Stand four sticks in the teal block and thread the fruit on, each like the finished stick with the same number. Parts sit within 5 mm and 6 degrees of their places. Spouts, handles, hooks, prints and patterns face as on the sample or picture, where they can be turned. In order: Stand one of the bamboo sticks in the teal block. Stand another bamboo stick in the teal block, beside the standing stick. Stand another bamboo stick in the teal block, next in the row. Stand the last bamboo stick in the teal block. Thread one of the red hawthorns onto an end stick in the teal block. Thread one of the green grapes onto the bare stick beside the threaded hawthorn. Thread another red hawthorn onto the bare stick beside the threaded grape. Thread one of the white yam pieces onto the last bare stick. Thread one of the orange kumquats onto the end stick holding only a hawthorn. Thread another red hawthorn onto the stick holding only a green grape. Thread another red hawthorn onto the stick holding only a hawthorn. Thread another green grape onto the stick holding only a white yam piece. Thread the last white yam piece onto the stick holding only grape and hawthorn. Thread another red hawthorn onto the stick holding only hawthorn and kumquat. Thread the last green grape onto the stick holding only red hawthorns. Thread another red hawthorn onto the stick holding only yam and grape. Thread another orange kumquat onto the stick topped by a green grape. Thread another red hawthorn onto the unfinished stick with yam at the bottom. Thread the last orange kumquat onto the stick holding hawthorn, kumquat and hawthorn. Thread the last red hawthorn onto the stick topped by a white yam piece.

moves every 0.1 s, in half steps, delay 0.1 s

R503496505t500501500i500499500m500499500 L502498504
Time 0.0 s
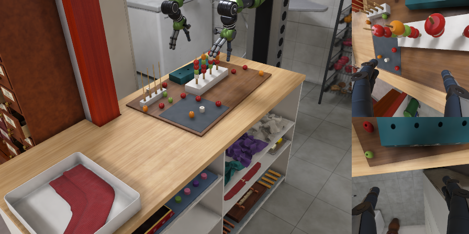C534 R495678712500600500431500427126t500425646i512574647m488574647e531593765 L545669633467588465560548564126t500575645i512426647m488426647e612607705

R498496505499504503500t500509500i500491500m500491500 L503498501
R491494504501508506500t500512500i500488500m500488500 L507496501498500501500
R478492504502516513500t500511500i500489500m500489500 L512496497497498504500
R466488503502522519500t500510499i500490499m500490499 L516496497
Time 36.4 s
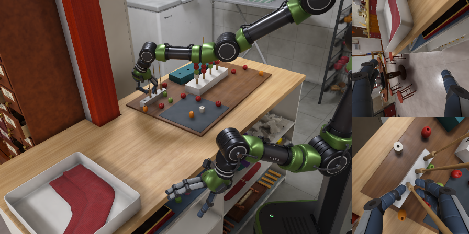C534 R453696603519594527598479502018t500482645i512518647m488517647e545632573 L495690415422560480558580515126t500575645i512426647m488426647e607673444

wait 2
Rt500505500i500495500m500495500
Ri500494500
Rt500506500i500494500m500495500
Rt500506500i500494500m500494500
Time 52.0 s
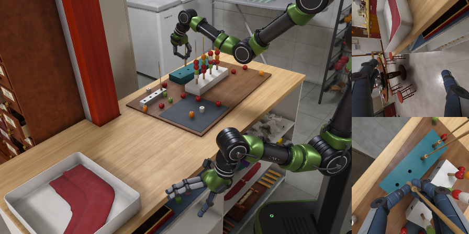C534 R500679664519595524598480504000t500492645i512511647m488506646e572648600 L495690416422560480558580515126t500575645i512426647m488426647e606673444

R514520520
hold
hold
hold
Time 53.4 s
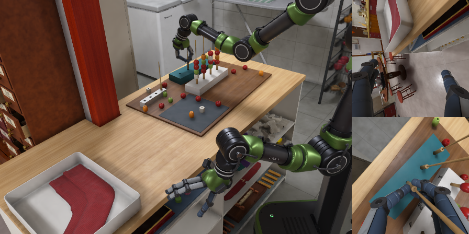C534 R502687670522594525597476503000t500492645i512511647m488506646e572647602 L495690416422560480558580515126t500575645i512426647m488426647e606673444

R503518497
R501522499
R501526499
R501528499
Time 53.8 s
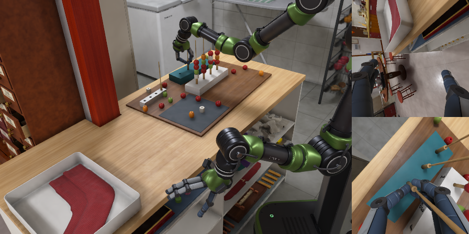C534 R502691670522594525597476503000t500492645i512511647m488506646e572648602 L495690415422560480558580515126t500575645i512426647m488426647e606673444

R501524499t500503499
R503518497t500502499i500497499m500499500
hold
hold
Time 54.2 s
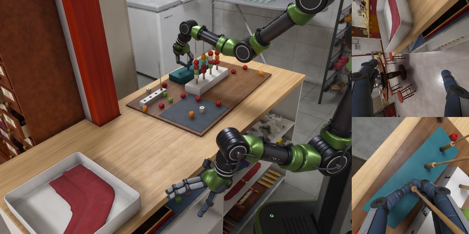C534 R502695670522594525597476503000t500492645i512511647m488506646e573648601 L495690416422560480558580515126t500575645i512426647m488426647e606673444

R501498499
hold
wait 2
Rt500498500i500501500m500503500
Rt500491500i500507499m500510500
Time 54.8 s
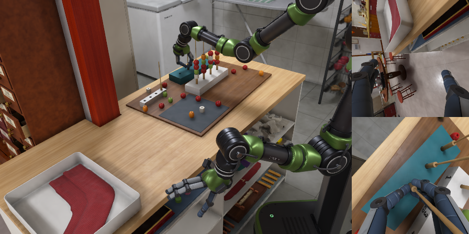C534 R502695670522594525597476503000t500491645i512511647m488507646e573648601 L495690415422560480558580515126t500575645i512426647m488426647e606673444

Rt500486500i500511500m500513500
Ri500510500m500514500
Rm500508500
hold
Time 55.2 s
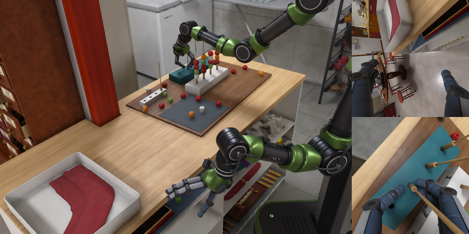C534 R502695670522594525597476503026t500478645i512521647m488521646e573648601 L495690416422560480558580515126t500575645i512426647m488426647e606673444

hold
R501498496
R503494483
R502488466
R504476442
R502466421
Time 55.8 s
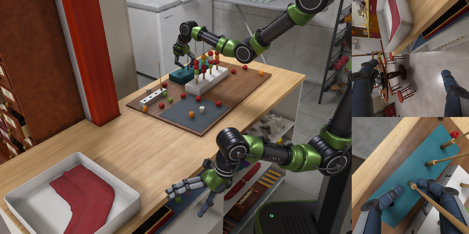C534 R502695668522594525597476503027t500477645i512522647m488522646e573649600 L495690416422560480558580515126t500575645i512426647m488426647e606673444

R493448407
R485432401
R475418403501500501500
R469414403
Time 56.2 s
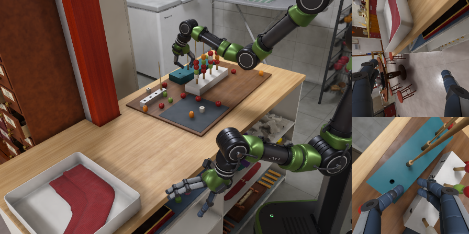C534 R501688654522594526597477503027t500477645i512522647m488522646e574654593 L495690415422560480558580515126t500575645i512426647m488426647e606673444

R465418401
R462424396
R458438392500502500500
R453454387501500501500
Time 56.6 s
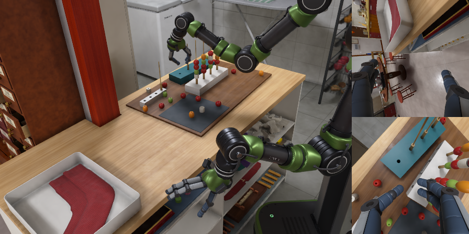C534 R495674638521594526597477503027t500477645i512522647m488522646e570653587 L495690415422560480558580515126t500575645i512426647m488426647e606673444

R446482392
R439508402500500503500
R430540426
R422562451
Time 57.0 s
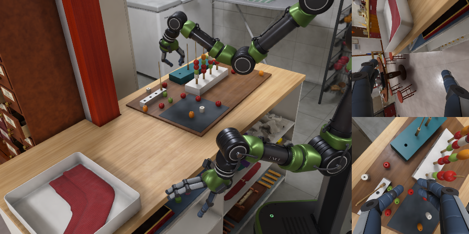C534 R485670618520594527598478503027t500477645i512522647m488522646e564651578 L495690415422560480558580515126t500575645i512426647m488426647e606673444

R421578478501500501500
R425582499
R442572508
R458554509
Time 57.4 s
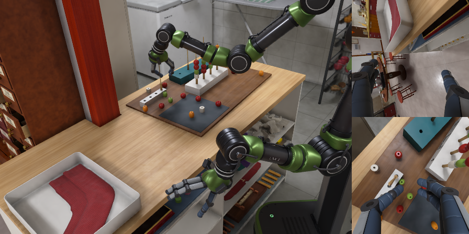C534 R471683615521594527597478503027t500477645i512522647m488522646e558646577 L495690415422560480558580515126t500575645i512426647m488426647e606673444

R477532506
hold
R500504503500500503500
hold
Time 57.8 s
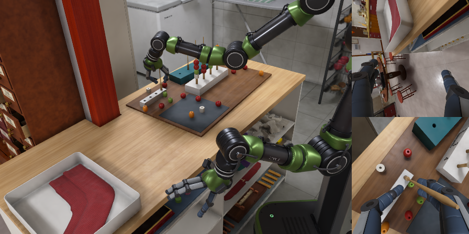C534 R467689615520594527598478503027t500477645i512522647m488522646e556644578 L495690415422560480558580515126t500575645i512426647m488426647e607673444

hold
hold
R501502504i500499500
R502508510t500504499i500497499m500498500
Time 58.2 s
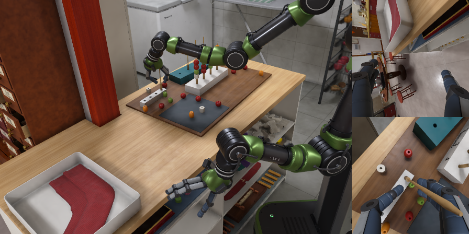C534 R467689616519594527598479503027t500477645i512522647m488522646e556644578 L495690415422560480558580515126t500575645i512426647m488426647e606673444

R502516516t500503500i500497500
R503522517t500501500i500498500m500499500
R502526516t500503499i500497499m500497499
R502528510t500500501i500499500m500501500
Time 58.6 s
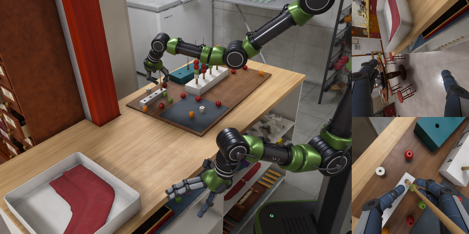C534 R467692619520594527598479503022t500480645i512519646m488520646e556644579 L495690415422560480558580515126t500575645i512426647m488426647e606673444

R503524506t500503500i500498500m500498500
R501518501t500503500i500498500m500498500
Rt500501500i500500501m500501500
Rt500503499i500498500m500498500
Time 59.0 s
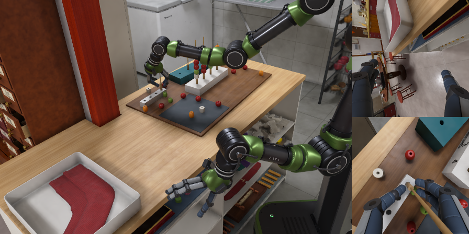C534 R467696619519594527598479503018t500483645i512518646m488518646e556644579 L495690415422560480558580515126t500575645i512426647m488426647e606673444

Rt500499501i500500501m500499501
hold
Rt500498501
hold
Rt500506500i500494500m500495500
Rt500506500
Rt500506500i500493500m500494500
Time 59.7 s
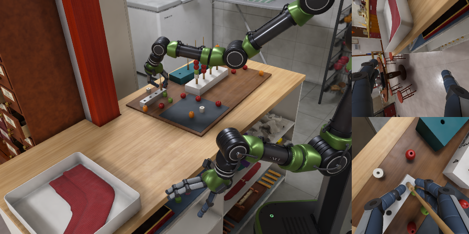C534 R467696619519594527598479503014t500484646i512515647m488516647e556644579 L495690415422560480558580515126t500575645i512426647m488426647e606673444

R503498500t500506500i500493499m500494500
Rt500506500i500493500m500494500
Rt500501500i500496500m500494500
Ri500499499m500494499
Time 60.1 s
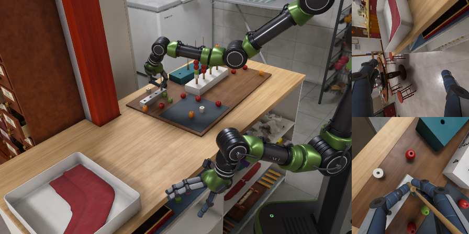C534 R467696619519594527598479503002t500490646i512509648m488509647e556644579 L495690415422560480558580515126t500575645i512426647m488426647e606673444

Rt500505498i500496498m500498499
Rt500508497i500495497m500498498
Rt500506498i500496498m500500499
R504490499
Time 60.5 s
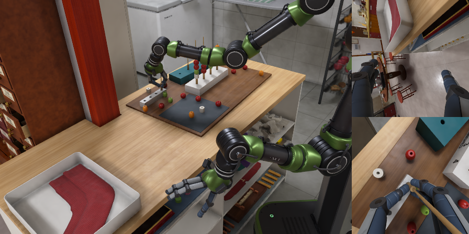C534 R467696619519594527598479503000t500490646i512508647m488507646e556644579 L495690415422560480558580515126t500575645i512426647m488426647e606673444

R504472499
R504454501
R504436504
R513434521499500501500
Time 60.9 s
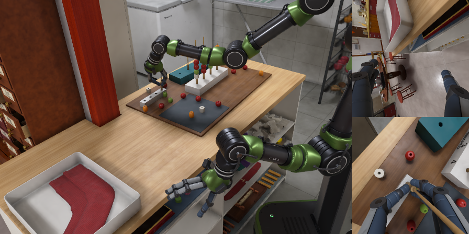C534 R467693619519594527598479503000t500491646i512509647m488507646e556644579 L495690415422560480558580515126t500575645i512426647m488426647e607673444

R526442545
R542460574497500500500
R558480595
R569492610496500499500
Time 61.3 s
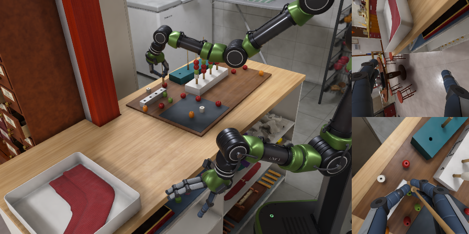C534 R470684625518595527598480503000t500491646i512508647m488508646e557644582 L495690415422560480558580515126t500575645i512426647m488426647e607673444

R576498614
R575498612
R573496608497500500500
R563498593
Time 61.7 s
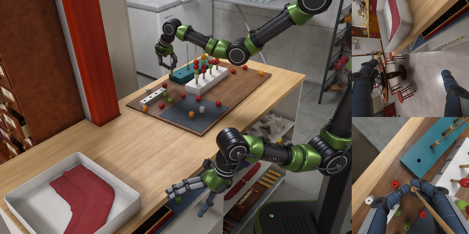C534 R483683646519595525598480503000t500491646i512508647m488508646e564646593 L495690415422560480558580515126t500575645i512426647m488426647e606673444

R550504572
R533508546
hold
hold
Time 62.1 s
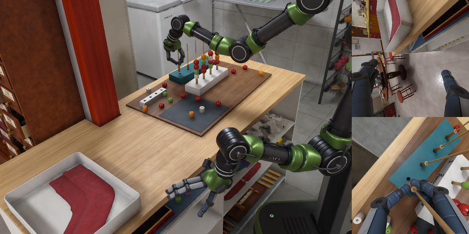C534 R490684658519595524598480504000t500491646i512508647m488508646e567646597 L495690416422560480558580515126t500575645i512426647m488426647e606673444

hold
hold
hold
R500502500
R497506500501500499500
